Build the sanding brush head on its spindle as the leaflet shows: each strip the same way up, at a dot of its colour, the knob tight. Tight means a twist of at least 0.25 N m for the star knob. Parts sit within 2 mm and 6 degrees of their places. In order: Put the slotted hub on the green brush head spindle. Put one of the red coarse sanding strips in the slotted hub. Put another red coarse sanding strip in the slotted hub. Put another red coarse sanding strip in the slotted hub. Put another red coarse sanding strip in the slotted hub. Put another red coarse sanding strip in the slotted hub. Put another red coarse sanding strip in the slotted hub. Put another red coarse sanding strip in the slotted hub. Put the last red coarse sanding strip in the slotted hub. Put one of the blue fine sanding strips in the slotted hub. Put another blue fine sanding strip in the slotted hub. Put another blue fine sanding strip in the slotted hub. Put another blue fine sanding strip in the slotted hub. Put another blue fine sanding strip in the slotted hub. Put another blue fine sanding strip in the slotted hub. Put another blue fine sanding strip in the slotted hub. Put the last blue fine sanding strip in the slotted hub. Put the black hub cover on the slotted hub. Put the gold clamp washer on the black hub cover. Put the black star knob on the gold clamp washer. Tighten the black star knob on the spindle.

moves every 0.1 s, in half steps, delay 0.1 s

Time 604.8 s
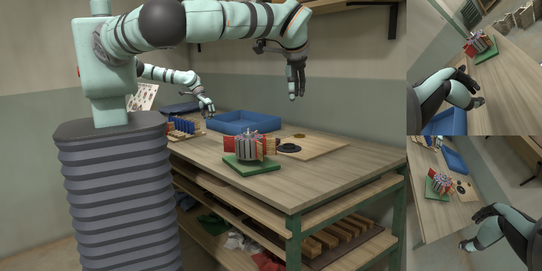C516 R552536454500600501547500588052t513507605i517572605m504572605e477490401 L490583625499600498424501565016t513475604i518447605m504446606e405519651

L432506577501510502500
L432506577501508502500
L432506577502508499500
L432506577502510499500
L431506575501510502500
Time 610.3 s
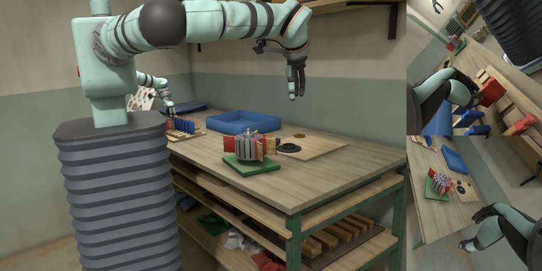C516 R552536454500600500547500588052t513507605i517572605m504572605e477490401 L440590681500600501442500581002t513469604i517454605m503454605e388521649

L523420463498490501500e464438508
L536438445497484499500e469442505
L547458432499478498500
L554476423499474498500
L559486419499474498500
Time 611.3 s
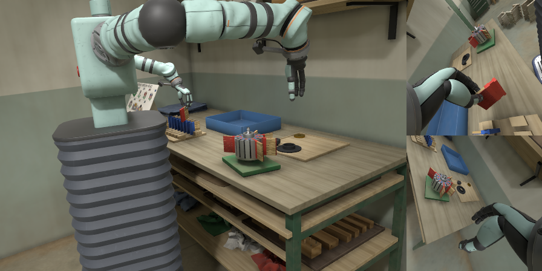C516 R552536454500600500547500588052t513507605i517572605m504572605e477490401 L467572645499600501414499552002t513469604i517454605m503454605e381501652

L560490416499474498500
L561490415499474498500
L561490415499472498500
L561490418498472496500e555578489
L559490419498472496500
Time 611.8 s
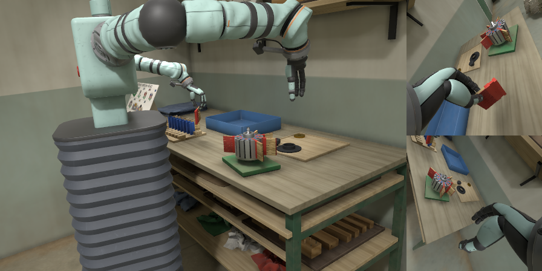C516 R552536454500600500547500588052t513507605i517572605m504572605e477490401 L484570622499600501404499528002t513469604i517454605m503454605e393508654

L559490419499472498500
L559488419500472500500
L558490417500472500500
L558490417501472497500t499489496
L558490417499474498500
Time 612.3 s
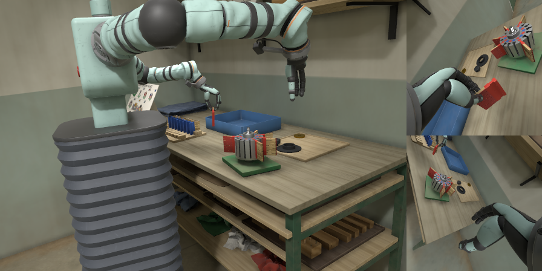C516 R552536454500600500547500588052t513507605i517572605m504572605e477490401 L503568597500600501400500499002t513469604i517454605m503454605e421531643

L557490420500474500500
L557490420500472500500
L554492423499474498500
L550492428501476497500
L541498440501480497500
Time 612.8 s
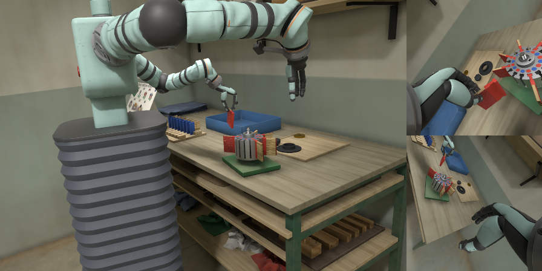C516 R552536454500600500547500588052t513507605i517572605m504572605e477490401 L518567578500600500403500476002t512469604i517454605m503454605e442539627

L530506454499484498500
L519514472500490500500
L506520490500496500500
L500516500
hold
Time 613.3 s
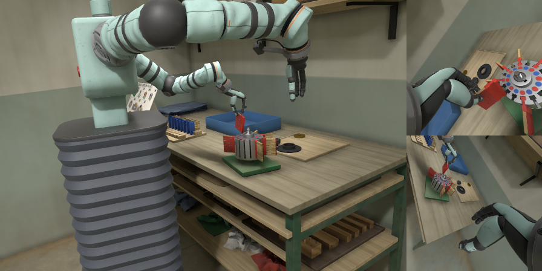C516 R552536454500600501547500588052t513507605i517572605m504572605e477490401 L525571568500600501406500466002t512469604i517454605m503454605e451541613

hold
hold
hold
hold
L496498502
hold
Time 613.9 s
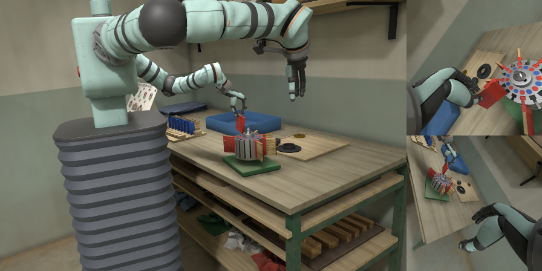C516 R552536454500600501547500588052t513507605i517572605m504572605e477490401 L525571568500600501406500466002t512469604i517454605m503454605e451541613

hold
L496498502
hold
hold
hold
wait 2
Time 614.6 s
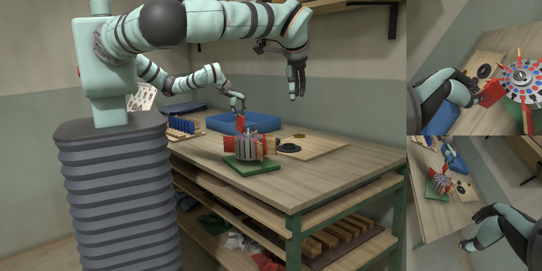C516 R552536454500600501547500588052t513507605i517572605m504572605e477490401 L525571568500600501406500466002t512469604i517454605m503454605e451541613

L496496500493498490500
L494498501485498485500
L494502501490498490500
L495506503
L498508501499500498500
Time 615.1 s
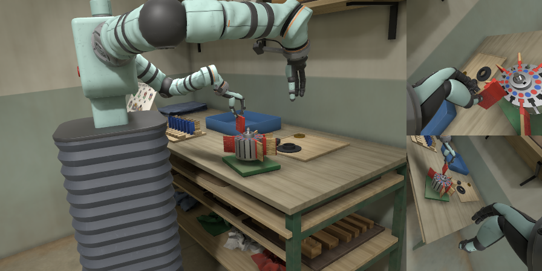C516 R552536454500600501547500588052t513507605i517572605m504572605e477490401 L525572568508600494407505465002t512469604i517454605m503454605e447543616

L498510501
L498510501
L496508502
hold
L496498502
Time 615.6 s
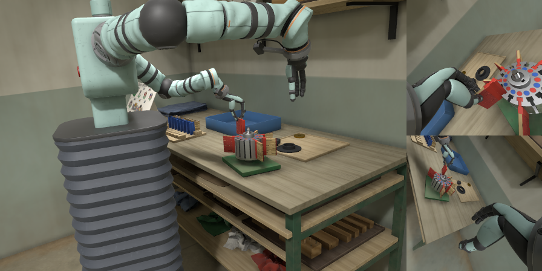C516 R552536454500600501547500588052t513507605i517572605m504572605e477490401 L525575568508600494407505465002t512469604i517454605m503454605e447544616

hold
hold
L498506501
L498516501
L496528502
L497540504
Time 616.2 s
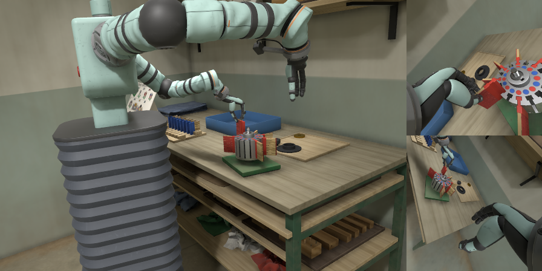C516 R552536454500600501547500588052t513507605i517572605m504572605e477490401 L525578568508600494407505465002t512469604i517454605m503454605e446545615

L497544504
L496542502
L498532501
L498520501
L496510502e504496503
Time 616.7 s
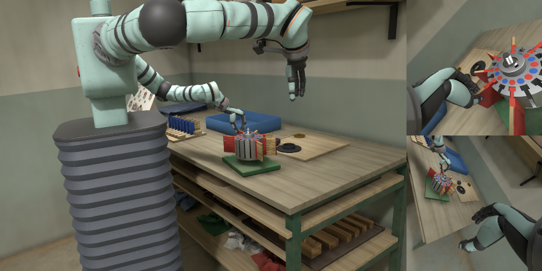C516 R552536454500600501547500588052t513507605i517572605m504572605e477490401 L525589568508600494407505465002t512469604i517455605m503454605e444547614

Le505494504
hold
hold
L496494500t500494499i500504499m500503499
L496490500t499500500i500501500m500501500
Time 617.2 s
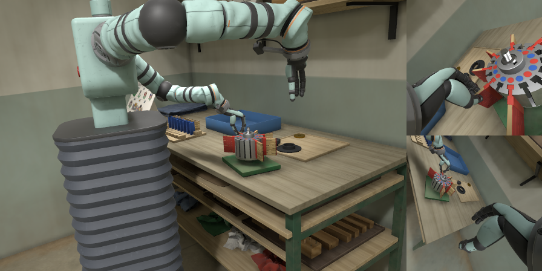C516 R552536454500600501547500588052t513507605i517572605m504572605e477490401 L525590568508599494407505465002t512469604i517455605m503454605e444547615

L496486502t500501500i500499500m500499500
L499476503t500501500i500498500m500498500
L498452505t500502499i500498499m500497499
L490436512500496500500t500502500i500497500m500497500
L471450538500484500500t500503500i500496500m500496500
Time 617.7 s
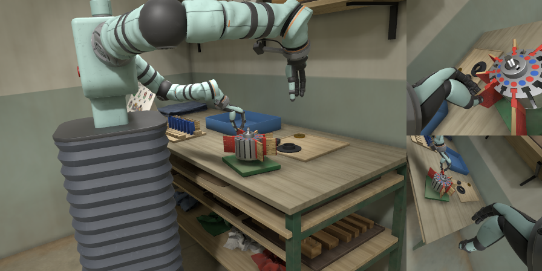C516 R552536454500600501547500588052t513507605i517572605m504572605e477490401 L524582569508599494407505464007t512472604i517453605m503451605e445545616

L451474565501474502500t501502500i500495500m500496500e459510529
L439492582501468502500e444514532
L438504587501464502500t501501500e438516528
L436508588501464502500e434514526
L435508587502464504500e434512524
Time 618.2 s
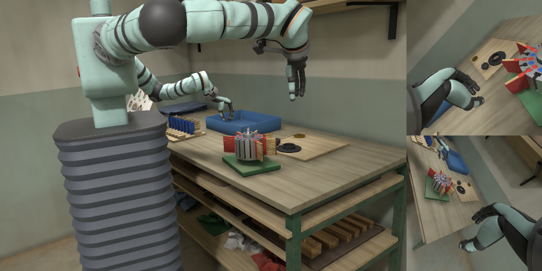C516 R552536454500600501547500588052t513507605i517572605m504572605e477490401 L510578588508600496420504441014t512474604i517447605m503447605e429549624

L435508587502464504500e433510520
L437508586501464502500i501499500e433506520
L437508586503464501500e435502519
L436508588502464504500e436498516
L434508589502464504500e438496515
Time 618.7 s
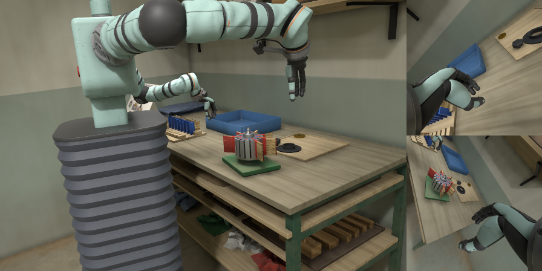C516 R552536454500600501547499588052t513507605i517572605m504572605e477490401 L495580609508600499441504420015t513475604i518447605m503447605e414550629

L435508587501464502500e438492515
L435508587501464502500e441490513
L436508588501464502500e445486511
L436508588501464502500e449484511
L437508586499464503500e454482511
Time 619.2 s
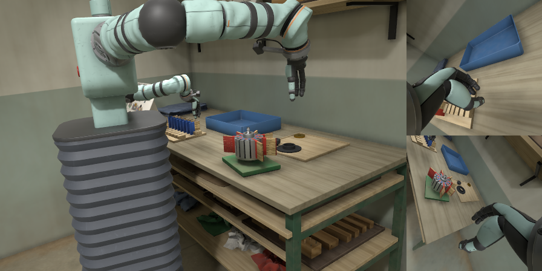C516 R552536454500600501547500588052t513507605i517572605m504572605e477490401 L477582633506600501471503404015t513475604i518446605m503447605e396547633

L437508586499464503500e457482509
L437506586501464502500e459482508
L437506586501464502500e464482508
L437506586499466503500e467482506
L437506586501466502500e472482506
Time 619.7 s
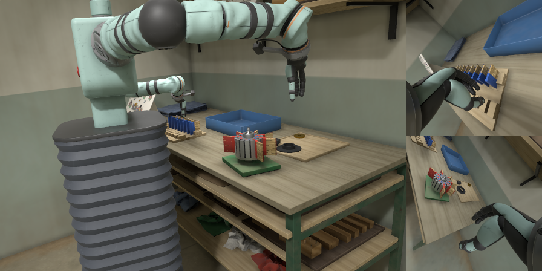C516 R552536454500600501547500588052t513507605i517572605m504572605e477490401 L458585659503600501508501400015t513475604i518446605m503447605e382541636

L437506586501466502500e479482507
L437506586499466503500e486484508
L438506583499464503500e490484507
L439506582501466502500
L443504580501468502500
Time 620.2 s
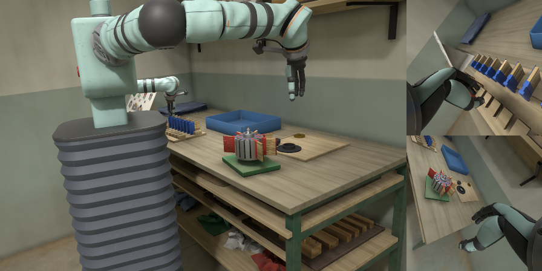C516 R552536454500600501547500588052t513507605i517572605m504572605e477490401 L442587680501600500537500407015t513475604i518446605m503447605e378537638

L452508564500474500500
L465512548500480500500
L478516527501488502500
L490518510
L496510502
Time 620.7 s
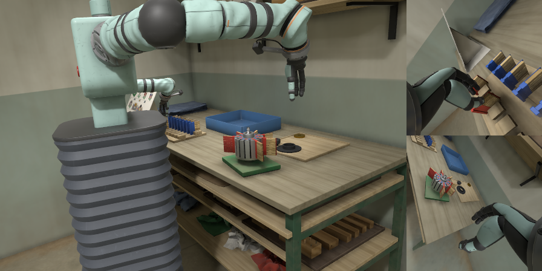C516 R551536454500600501547500588052t513507605i517572605m504572605e477490401 L431591696501600500557500418015t513475604i518446605m503447605e380535639

hold
L499498498
hold
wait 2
L499498498500498500500
hold
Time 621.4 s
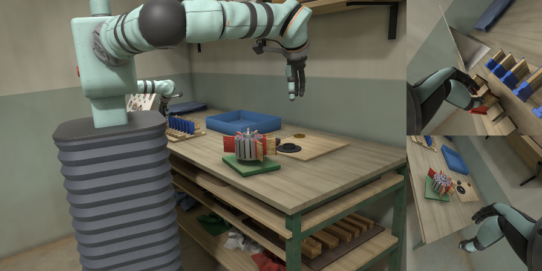C516 R552536454500600500547500588052t513507605i517572605m504572605e477490401 L430593696500600501557500418015t513475604i518446605m503447605e380536639

L500496500
hold
hold
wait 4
L499504498
L499512498
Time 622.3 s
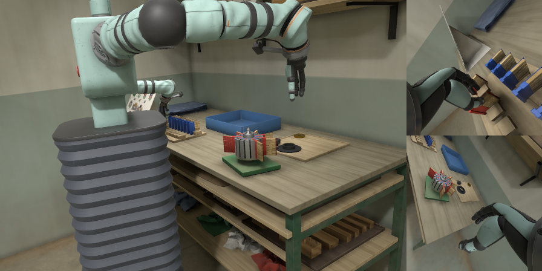C516 R552536454500600501547500588052t513507605i517572605m504572605e477490401 L430593696500600501558500418015t513475604i518446605m503447605e380536639

L499520498
L499524498
L498520501
L497514499
L497506499
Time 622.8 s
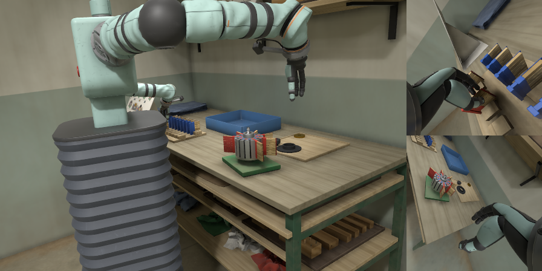C516 R552536454500600500547500588052t513507605i517572605m504572605e477490401 L431599696500600500558500418015t513475604i518446605m503447605e382538638

L499500498
hold
hold
Lt500498500i500501500m501502500
Lt500496500i500503500m501505500
hold
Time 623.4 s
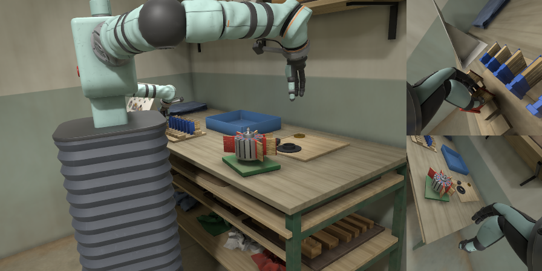C516 R552536454500600501547500588052t513507605i517572605m504572605e477490401 L431600696500600501558500418013t513473604i518447605m504449605e382538638

Lt500497500i500503500m500505500
Lt500497500i500504500m500505500
Lt500497500m500505500
Lt500501500i500504500m499500500
Li500504500m500499499
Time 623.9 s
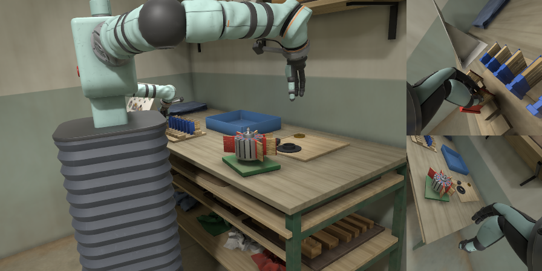C516 R552536454500600501547500588052t513507605i517572605m504572605e477490401 L431600696500600501558500418005t513471604i518452605m504454606e382538638

Li500504500
Li500504500
Lt500496499i499501499m500501500
Lt501490497i499503498m500503499
Lt502485496i499506497m500505499
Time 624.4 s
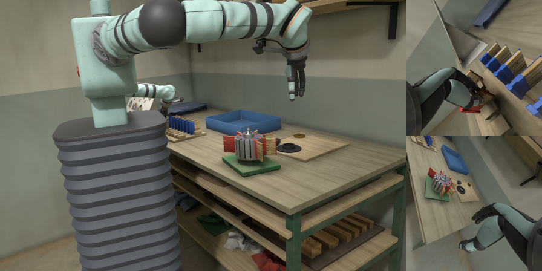C516 R552536454500600501547500588052t513507605i517572605m504572605e477490401 L431600696500600501558500418005t512472604i518455605m504453605e382538638

Li499507497m500504498
L498494501t501489496i500508497m500504498
L498486501t501489496m500505498
L497472499
L498450496500502500500i499508497e485480510
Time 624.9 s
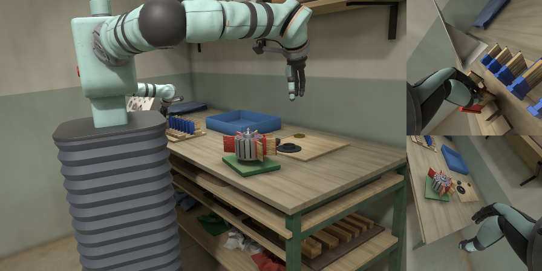C516 R552536454500600500547500588052t513507605i517572605m504572605e477490401 L431598696500600501558500418002t513469604i518455605m503454605e382538638

L501428493
L507416483500508500500
L516416466500514500500
L527432445500524500500
L538452427498532501500
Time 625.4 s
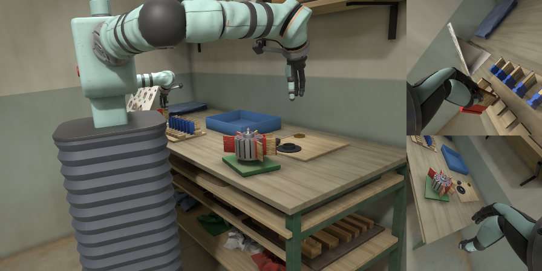C516 R551536454500600500547500588052t513507605i517572605m504572605e477490401 L434578691501600501550501414002t513469604i518455605m503454605e377533640

L551472421498536501500e498498501
L559488419498538501500e510504502
L564494416498540501500e519510501
L566494415499542498500
L564494416499542498500
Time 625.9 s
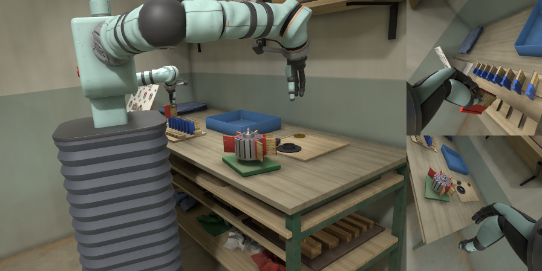C516 R552536454500600500547500588052t513507605i517572605m504572605e477490401 L449573669500600501517501401002t513469604i518455605m503454605e377533640

L566494415498540501500
L566494415498540501500
L566494415497542499500
L566494415497542499500
L564492416499542498500
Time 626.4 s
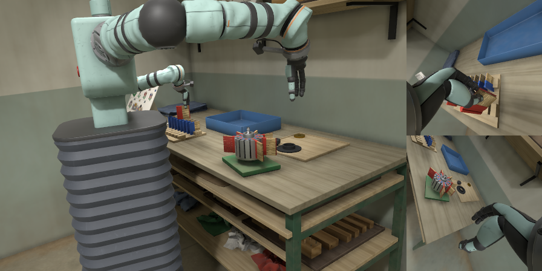C516 R552536454500600500547500588052t513507605i517572605m504572605e477490401 L468572646500600501478501403002t513469604i518455605m503454605e389538639

L562492413499542498500e556514495
L559494410497542499500e560512493
L556494409497542499500e560514489
L553492408499542498500e560514484
L549492406500542500500e560512481
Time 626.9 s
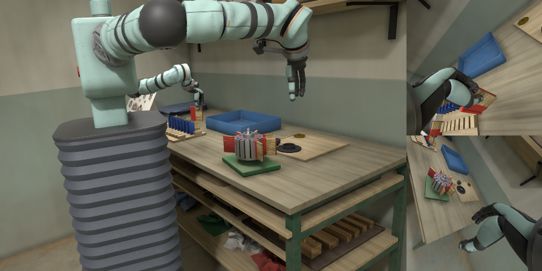C516 R552536454500600500547500588052t513507605i517572605m504572605e477490401 L485571622500600501442501419002t513469604i518455605m503454605e405543637

L546492403498542501500e561510479
L543494402497542499500e560508477
L539494402499542498500e559508475
L535494400499542498500e560506473
L534494398498542501500e560502468
